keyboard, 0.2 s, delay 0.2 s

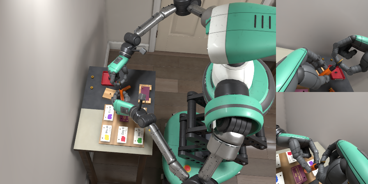R -45 1137 722, 9 86 -50, -79 -24 -56, 0, tips 18 35 106, 19 54 108, 7 45 62, -10 42 56, -22 41 51. L -38 1167 696, -5 46 88, 100 0 6, 10, tips 16 -31 126, 24 -58 126, 5 -56 126, -10 -43 57, -21 -39 54. Base. Camera 1988, 3 85 52, 100 -4 0

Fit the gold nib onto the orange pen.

R> f2 s1 L> x10
